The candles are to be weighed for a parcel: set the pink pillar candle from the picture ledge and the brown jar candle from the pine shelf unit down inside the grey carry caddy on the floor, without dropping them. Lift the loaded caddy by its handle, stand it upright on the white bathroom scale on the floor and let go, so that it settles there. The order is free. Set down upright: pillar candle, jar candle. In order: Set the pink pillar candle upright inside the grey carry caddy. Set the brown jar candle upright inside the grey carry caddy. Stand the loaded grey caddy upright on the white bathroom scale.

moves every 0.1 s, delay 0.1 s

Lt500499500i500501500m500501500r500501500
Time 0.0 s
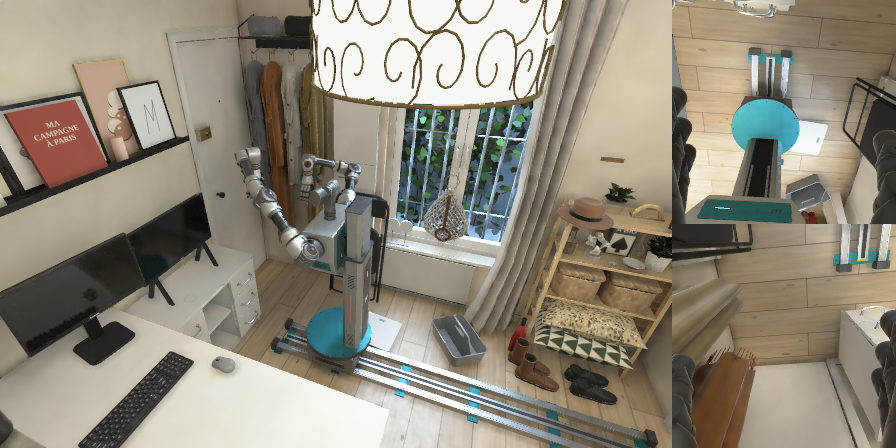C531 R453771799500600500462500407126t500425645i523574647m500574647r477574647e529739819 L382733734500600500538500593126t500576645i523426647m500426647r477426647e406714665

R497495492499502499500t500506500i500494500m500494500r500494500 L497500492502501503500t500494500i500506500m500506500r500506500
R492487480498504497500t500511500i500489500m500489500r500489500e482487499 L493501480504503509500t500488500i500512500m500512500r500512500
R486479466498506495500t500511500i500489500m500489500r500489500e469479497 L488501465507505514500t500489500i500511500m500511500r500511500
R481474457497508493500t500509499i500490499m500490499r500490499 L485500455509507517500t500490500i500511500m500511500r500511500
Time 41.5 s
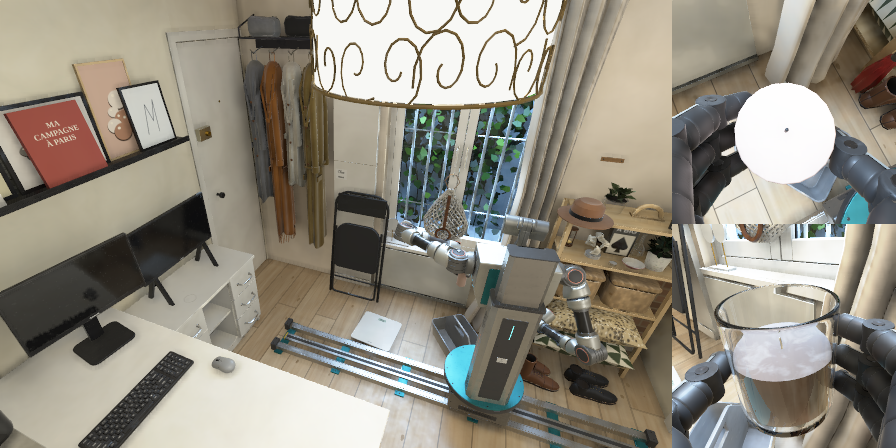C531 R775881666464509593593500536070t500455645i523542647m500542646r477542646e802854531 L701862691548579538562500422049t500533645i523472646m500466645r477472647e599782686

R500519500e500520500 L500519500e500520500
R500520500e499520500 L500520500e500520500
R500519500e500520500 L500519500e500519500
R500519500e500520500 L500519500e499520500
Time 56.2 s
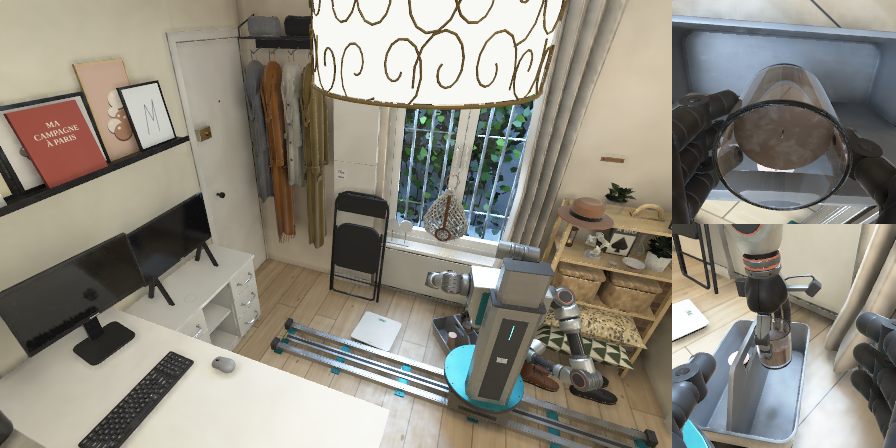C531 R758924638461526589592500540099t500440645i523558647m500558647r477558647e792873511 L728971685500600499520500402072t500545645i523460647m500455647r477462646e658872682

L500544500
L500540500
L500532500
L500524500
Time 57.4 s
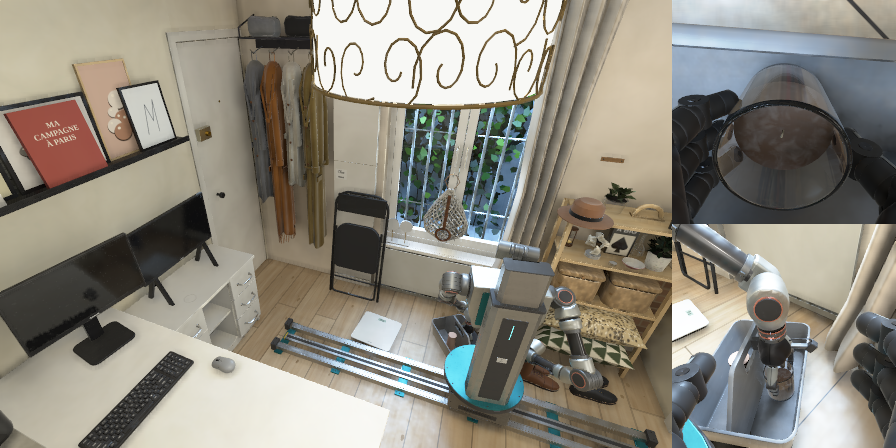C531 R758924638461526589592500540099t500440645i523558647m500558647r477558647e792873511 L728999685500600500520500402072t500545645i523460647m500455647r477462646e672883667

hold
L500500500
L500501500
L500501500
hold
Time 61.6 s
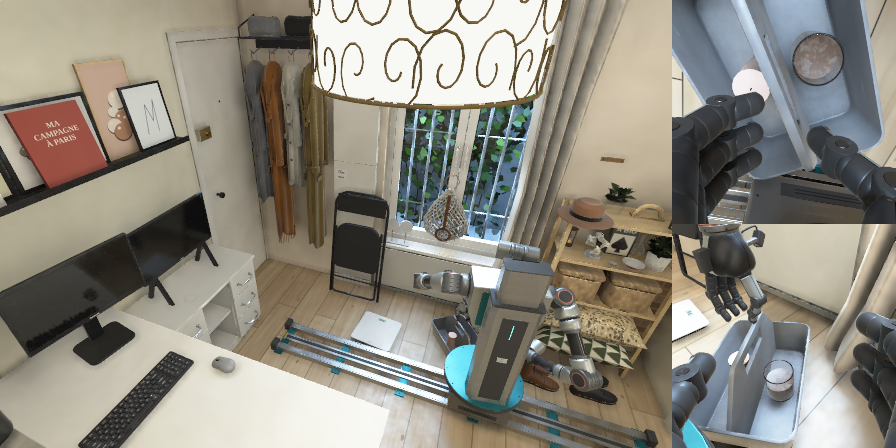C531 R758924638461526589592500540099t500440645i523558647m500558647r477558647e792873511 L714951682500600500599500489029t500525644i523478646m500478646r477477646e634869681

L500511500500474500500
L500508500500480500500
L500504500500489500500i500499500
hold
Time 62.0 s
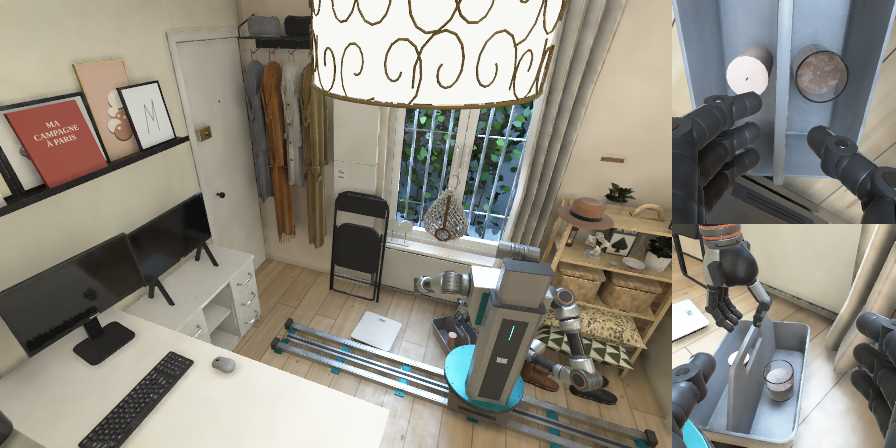C531 R758924638461526589592500540099t500440645i523558647m500558647r477558647e792873511 L714955682500600500598500520032t500526645i523476647m500476647r477475646e635873678

hold
L499516501501500500500t500498500i500504500m500503500r500502500
L498530502t500496500i500506500m500505500r500504500
L498530501m500505500r500504500
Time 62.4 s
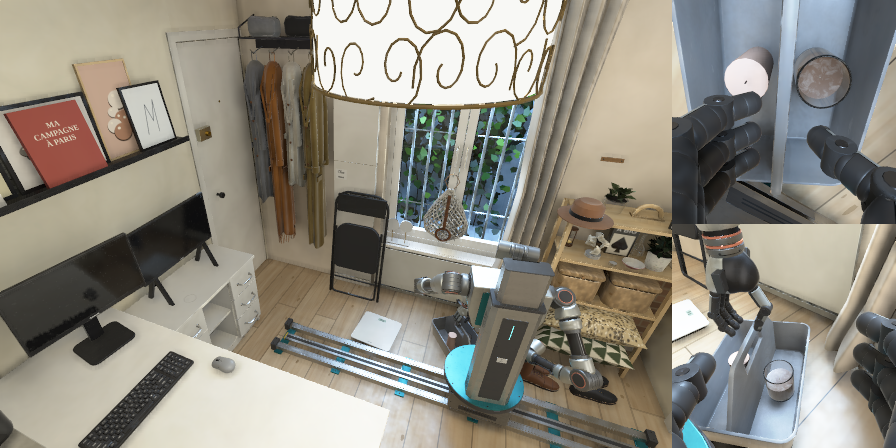C531 R758924638461526589592500540099t500440645i523558647m500558647r477558647e792873511 L714962682500600500598500521029t500525645i523478647m500478647r477477646e636875676

L500523501t500496500m500504500r500504500
L500513500m500502500r500501500
Lt500492497i500505498m500504498r500504499
Lt500499500i500501500m500501500r500501500
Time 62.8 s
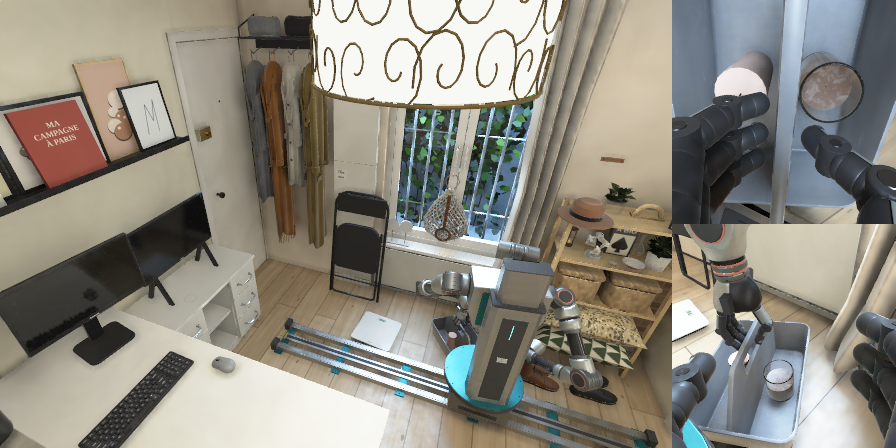C531 R758924638461526589592500540099t500440645i523558647m500558647r477558647e792873511 L714968683500600500598500520021t500520644i523482647m500482646r477480646e637877675

Lt500495498i500503499m500503499r500503499
Lt500501502i500501501m500501501r500501501
Lt500498502i500504501m500504501r500503501
Lr500503501
Lt500496500i500505500m500505500r500505500
Lt500494500i500506500m500506500r500506500
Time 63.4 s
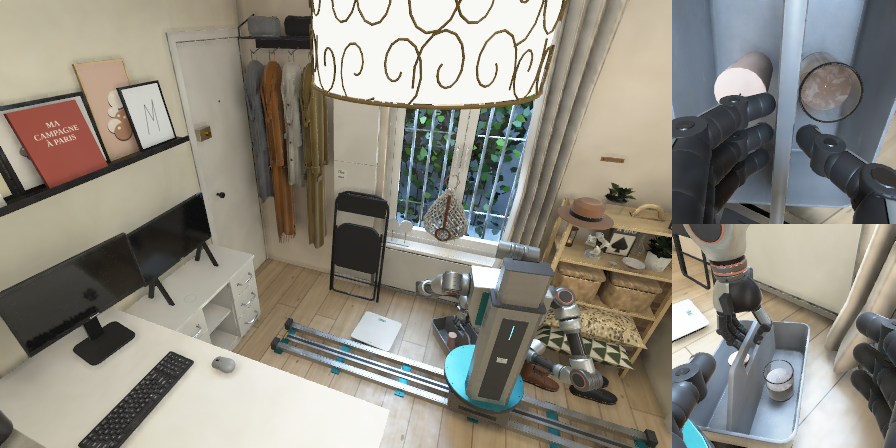C531 R758924638461526589592500540099t500440645i523558647m500558647r477558647e792873511 L714968683500600500598500520014t500517645i523486647m500486647r477484647e637877675

Lt500494500i500502500m500506500r500505500
Lt500495500i500501499m500500499r500505500
Lt500494498i500506498m500505498r500503499
Lt500484492i500512495m500511495r500509496
Lt500475485i500518493m500517493r500514493
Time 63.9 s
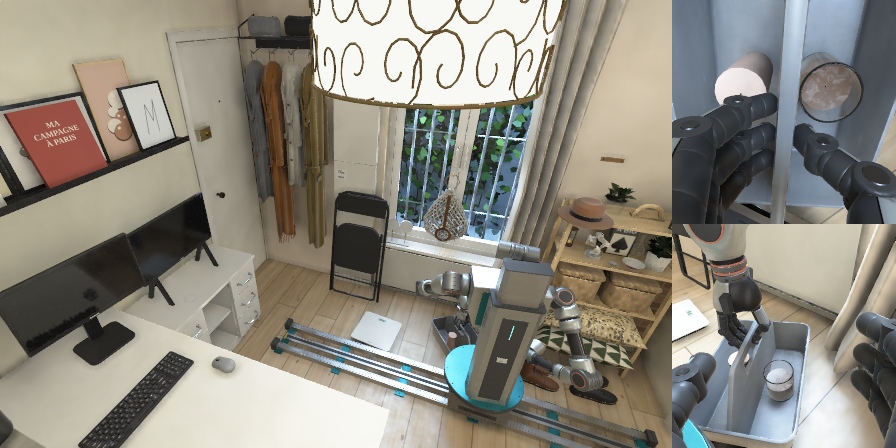C531 R758924638461526589592500540099t500440645i523558647m500558647r477558647e792873511 L714968683500600500598500520006t500512645i523488647m500488647r477488647e637877675

L500499500t500473483i500518492m500518492r500516492
L500495500t500473484i500519492r500516493
L501488500i500518492
L501476501
L500465501
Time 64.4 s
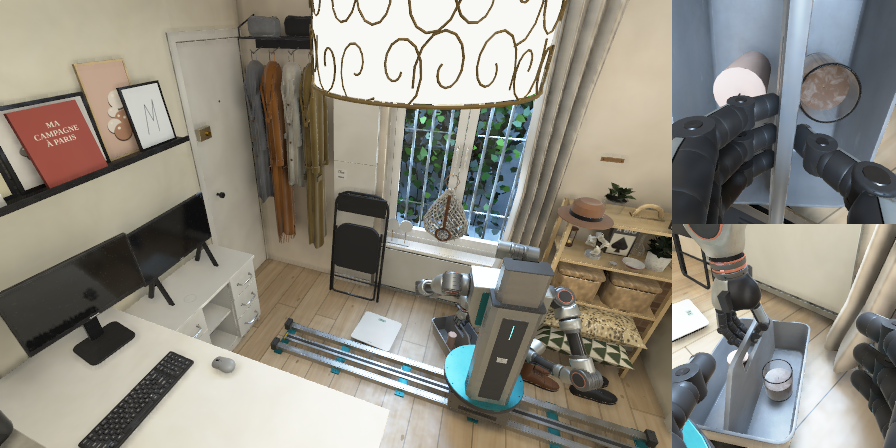C531 R758924638461526589592500540099t500440645i523558647m500558647r477558647e792873511 L714964683500600501598500520006t500513645i523489647m500489647r477489647e636876676

L496454504500499499500
L490452508500498499500
L478467516500495500500
L468483524500493500500
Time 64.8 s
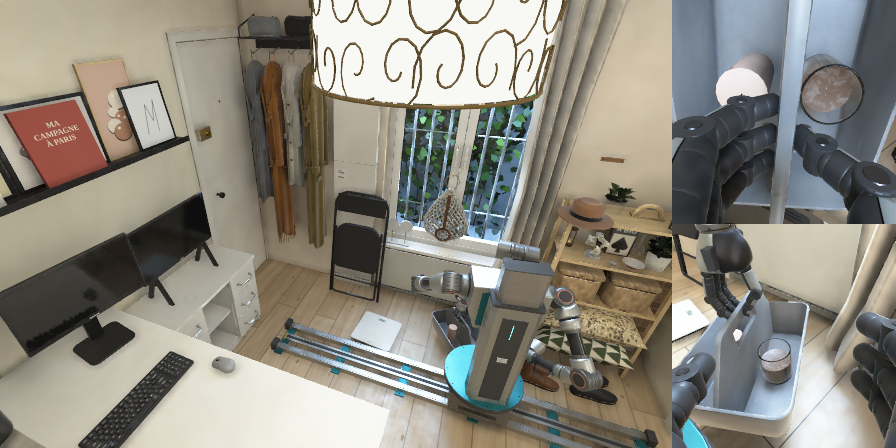C531 R758924638461526589592500540099t500440645i523558647m500558647r477558647e792873511 L709947686501600501597499524006t500513645i523489647m500489647r477489647e628869680

L463492528499492500500
L463495529500492500500
L462497528500492500500
L462497526500492500500
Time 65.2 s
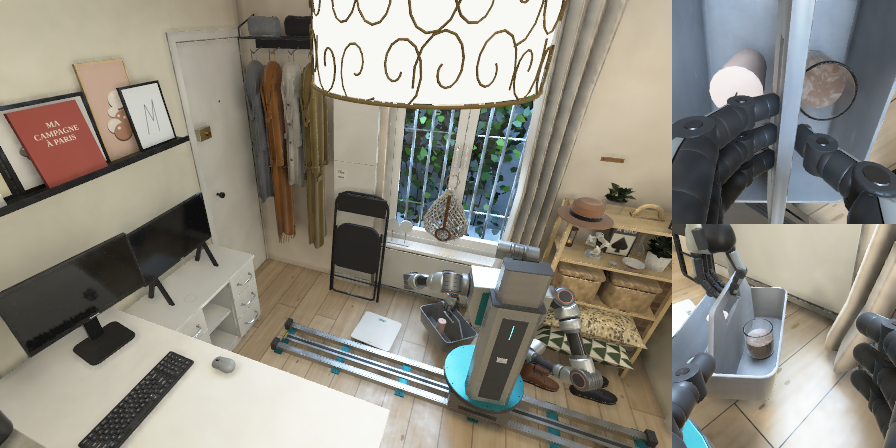C531 R758924638461526589592500540099t500440645i523558647m500558647r477558647e792873511 L692947699500600500593500536006t500513645i523490647m500489647r477489647e615863678

L459496522500492500500
L457496518501492499500
L455496512501493500500
L454496506500493500500
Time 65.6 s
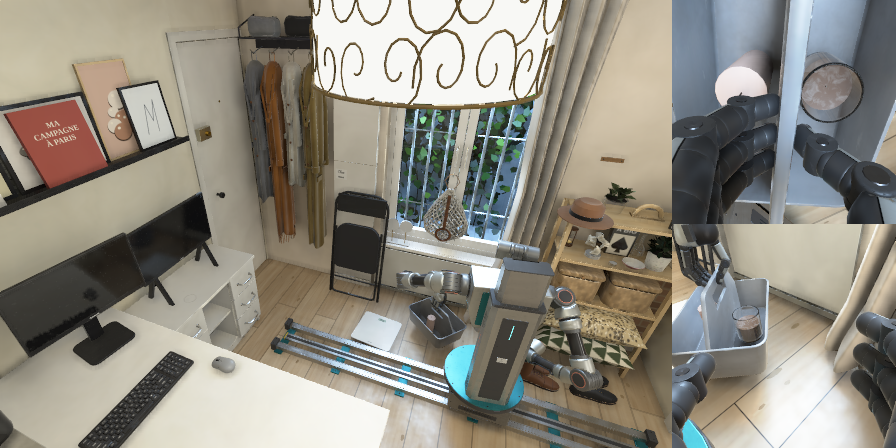C531 R758924638461526589592500540099t500440645i523558647m500558647r477558647e792873511 L673947707500600500588500547006t500513645i523490647m500489647r477489647e602858673

L454495502500493500500
L453495499500494500500
L453496498500494500500
L453496498501494500500
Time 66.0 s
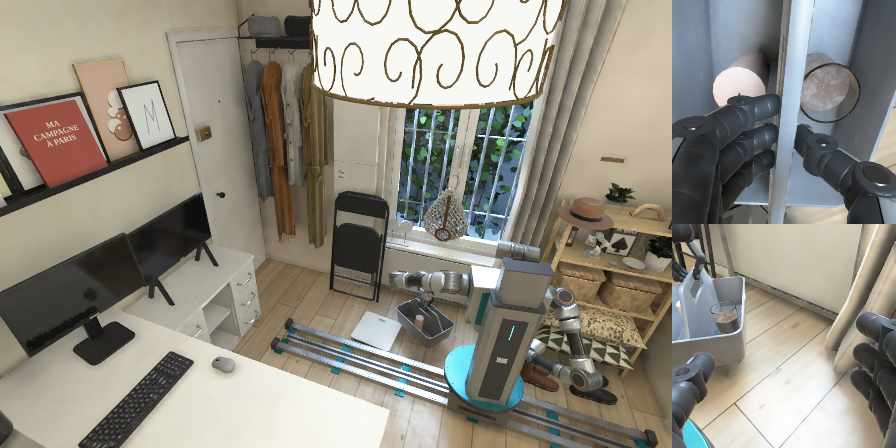C531 R758924638461526589592500540099t500440645i523558647m500558647r477558647e792873511 L652947707500600500583500556006t500513645i523490647m500489647r477489647e589852666

L453496497501494500500t500472483i500516493m500516493
L453496498500494500500
L453496499500494500500
L453497501500494500500
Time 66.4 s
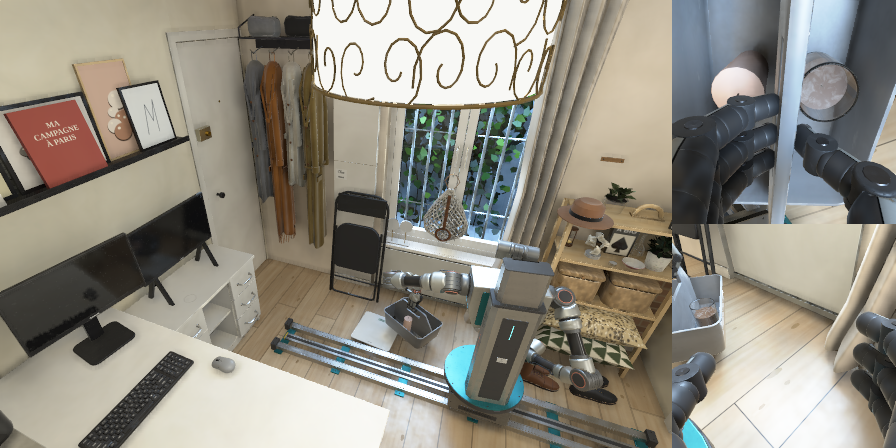C531 R758924638461526589592500540099t500440645i523558647m500558647r477558647e792873511 L631947706500600500578500563006t500513645i523489647m500489647r477489647e579844657

L454498504500494499500
L454500506501494500500
L454501508501495500500
R500500500 L455501510500495500500
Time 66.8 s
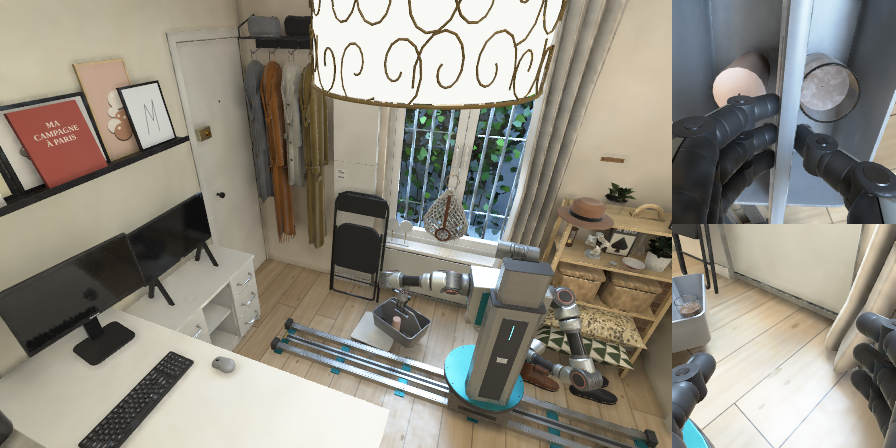C531 R758924638461526589592500540099t500440645i523558647m500558647r477558647e792873511 L610949708501600500572499569006t500513645i523489647m500489647r477489647e575840652

L455501511501494500500
L455502511501495500500
L455502511501495500500
L456501511501495500500
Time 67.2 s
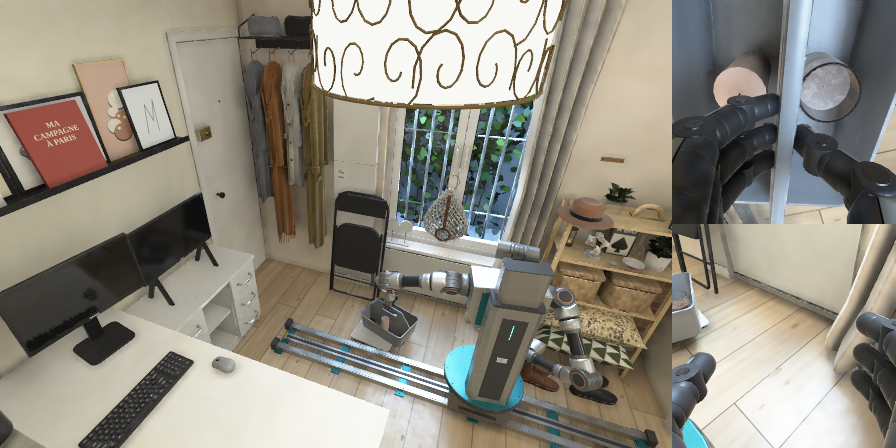C531 R758924638461526589592500540099t500440645i523558647m500558647r477558647e792873511 L590952713501600500566499575006t500513645i523490647m500489647r477489647e574840651

L462500509500495501500
L472499507501496501500
L485497503
hold
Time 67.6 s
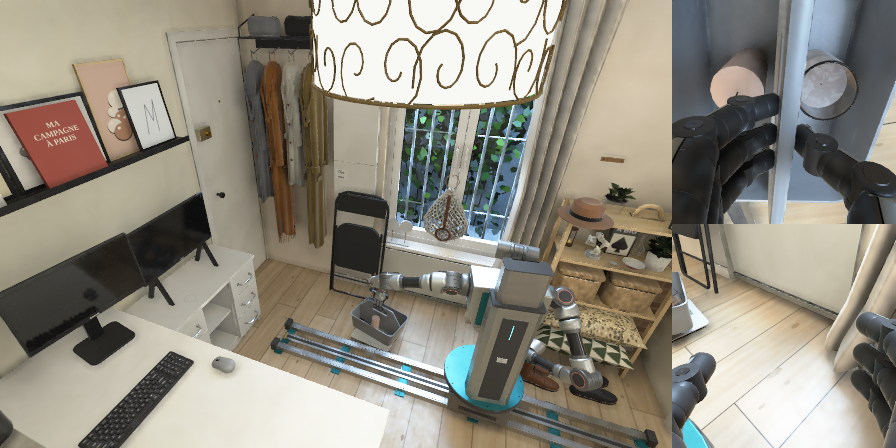C531 R757924638461526589592500540099t500440645i523558647m500558647r477558647e792873511 L577953716500600501562499579006t500513645i523489647m500489647r477489647e575843651

L500495500500500500500
hold
hold
hold
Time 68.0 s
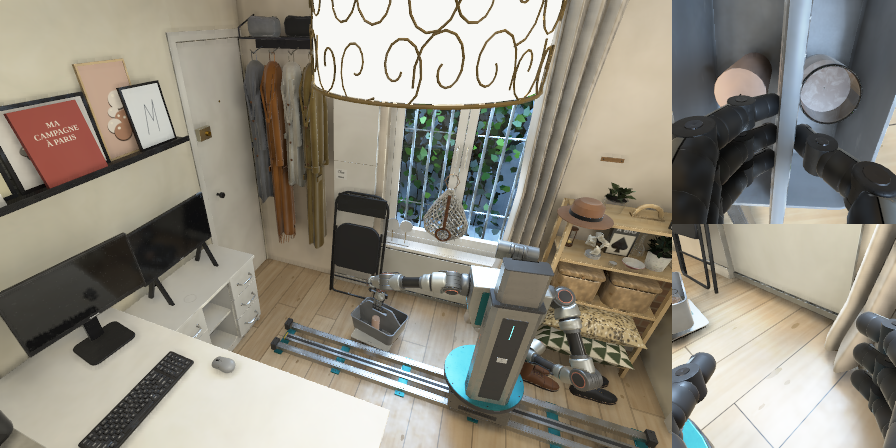C531 R758924638461526589592500540099t500440645i523558647m500558647r477558647e792873511 L577953716500600500562500579006t500513645i523489647m500489647r477489647e575843651

hold
L501494500
hold
hold
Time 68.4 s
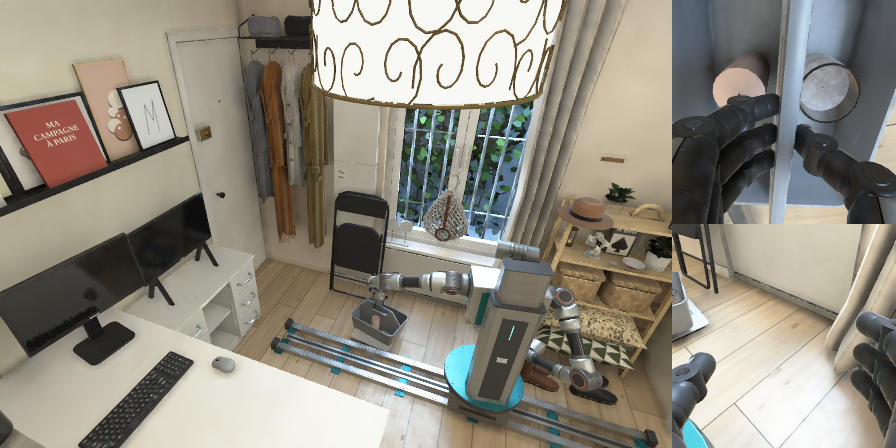C531 R758924638461526589592500540099t500440645i523558647m500558647r477558647e792873511 L577953716500600500562500579006t500513645i523489647m500489647r477489647e575843651

hold
L499503500
L499511500
L500512500
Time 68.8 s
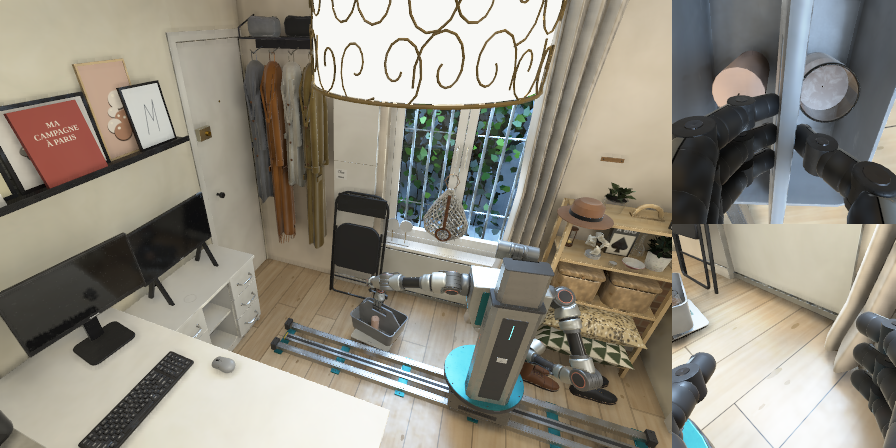C531 R758924638461526589592500540099t500440645i523558647m500558647r477558647e792873511 L577957716500600500562500579006t500513645i523489647m500489647r477489647e577846652

L500508500
L500506500
L500505500
L500501500
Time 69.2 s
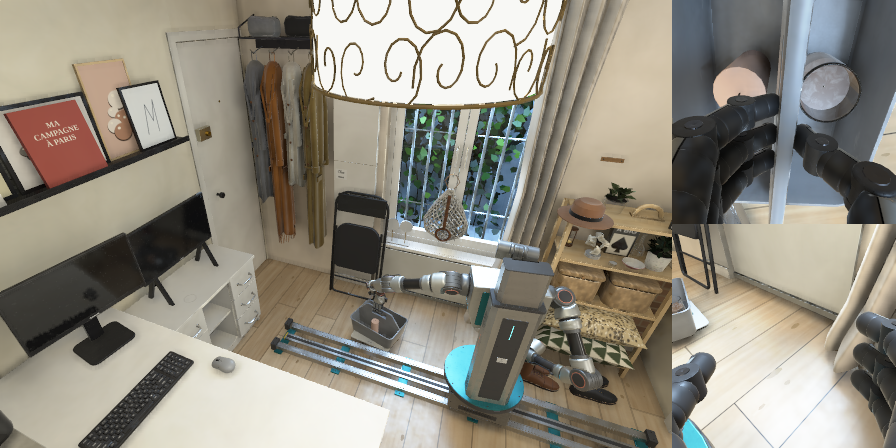C531 R758924638461526589592500540099t500440645i523558647m500558647r477558647e792873511 L577962716501600500562499579006t500513645i523489647m500489647r477489647e579850653

hold
hold
L500502500t500485493i500508497m500508497r500508497
L500501500t500499500i500501500m500501500r500501500
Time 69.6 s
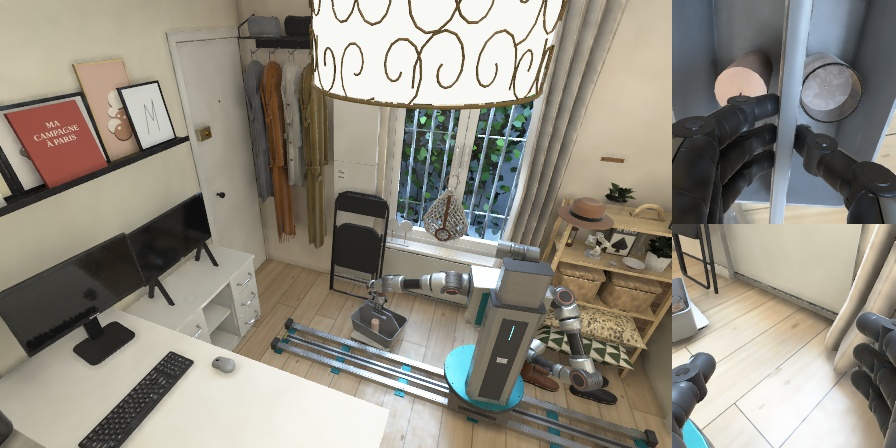C531 R758924638461526589592500540099t500440645i523558647m500558647r477558647e792873511 L577962716500600501562499579006t500513645i523489647m500489647r477489647e579850653

Lt500501500i500499500m500499500r500499500
L500497500t500501500i500498500m500498500r500498500
L500481500t500501500i500498500m500498500r500498500
L500463500t500502499i500497499m500497499r500497499
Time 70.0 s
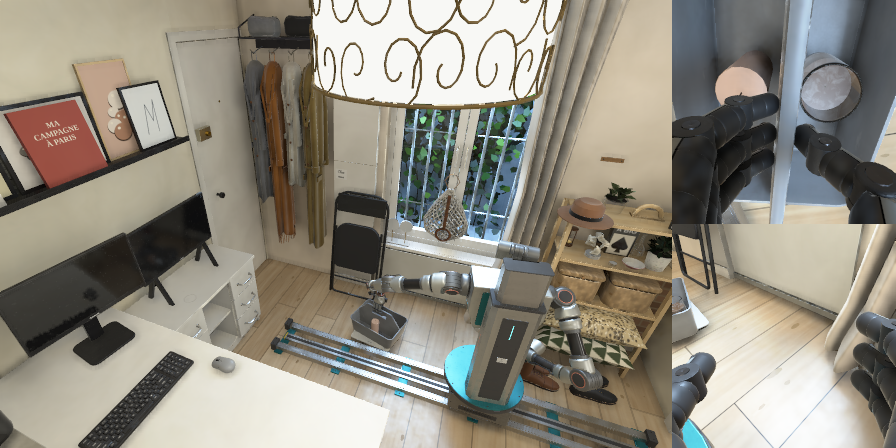C531 R758924638461526589592500540099t500440645i523558647m500558647r477558647e792873511 L577958717500600501562499579011t500515646i523487647m500487647r477486647e578847652

L500454499499500501500t500508499i500491499m500492499r500492499
L500454499t500513500i500487500m500487500r500487500
L500455500t500515500i500485500m500485500r500485500
L500458500
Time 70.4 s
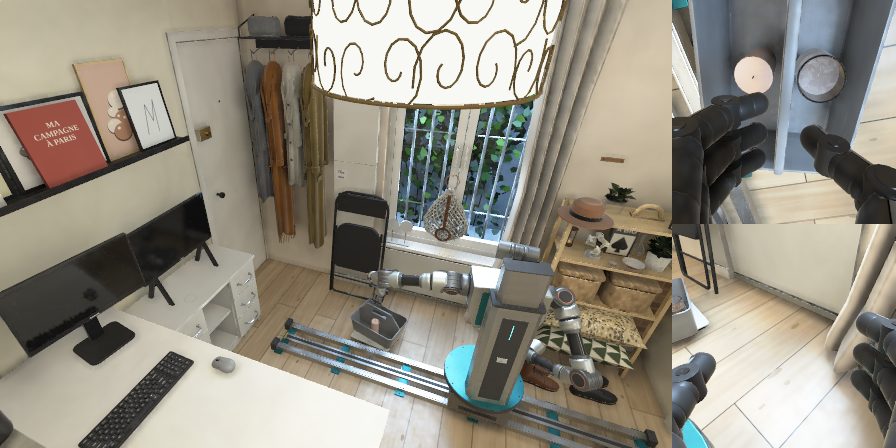C531 R758924638461526589592500540099t500440645i523558647m500558647r477558647e792873511 L577938716499600500562501579032t500525645i523476647m500476647r477475647e570833648

L501474500
hold
L500500500
hold
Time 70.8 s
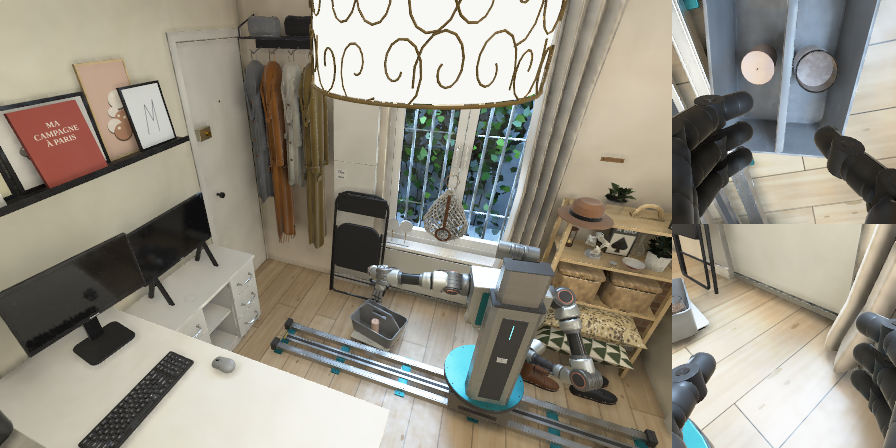C531 R758924638461526589592500540099t500440645i523558647m500558647r477558647e792873511 L577932716499600500562501579044t500532645i523470647m500470647r477469646e569829647

hold
hold
hold
hold
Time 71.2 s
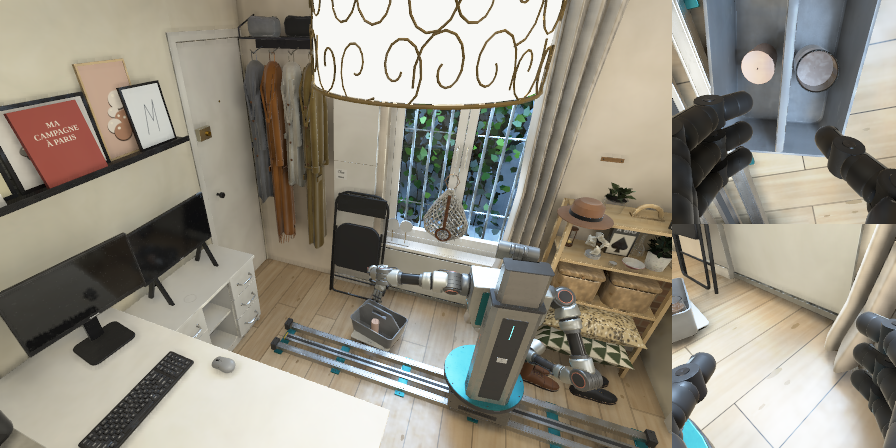C531 R758924638461526589592500540099t500440645i523558647m500558647r477558647e792873511 L577931716499600500562501579044t500532645i523470647m500470647r477469646e569829647

hold
hold
hold
hold
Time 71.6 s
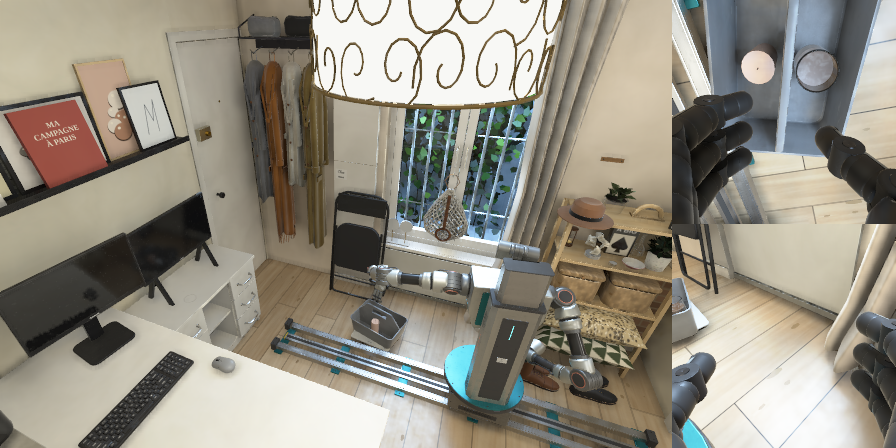C531 R758924638461526589592500540099t500440645i523558647m500558647r477558647e792873511 L577931716499600500562501579044t500532645i523470647m500470647r477469646e569829647

done
